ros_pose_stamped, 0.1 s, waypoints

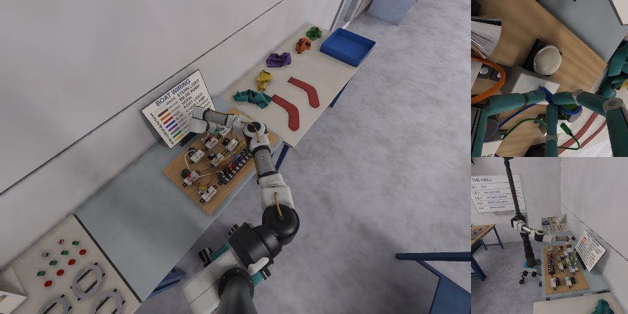R 707 -422 61, 18 -64 -75, 17 -73 67, 9, tips 0 -13 200, 7 7 199, -7 8 200. Base. Camera 33 -45 1098, 38 -27 -89, -59 -81 0
pose: {position: {x: 0.7069, y: -0.4221, z: 0.0615}, orientation: {x: 0.928, y: 0.112, z: 0.053, w: 0.352}}
gripper: {position: 0.0090}
thumb: {thumb_x: 0.0000, thumb_y: -0.0128, thumb_z: 0.1997}
index: {index_x: 0.0067, index_y: 0.0065, index_z: 0.1990}
middle: {middle_x: -0.0071, middle_y: 0.0078, middle_z: 0.2000}
base: {forward: 0.0000, left: 0.0000, turn_left: 0.000}

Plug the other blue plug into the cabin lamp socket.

pose: {position: {x: 0.7052, y: -0.4191, z: 0.0485}, orientation: {x: 0.928, y: 0.117, z: 0.052, w: 0.350}}
gripper: {position: 0.0000}
index: {index_x: -0.0022, index_y: 0.0033, index_z: 0.1961}
middle: {middle_x: 0.0016, middle_y: 0.0029, middle_z: 0.1970}
base: {forward: 0.0000, left: 0.0002, turn_left: 0.000}
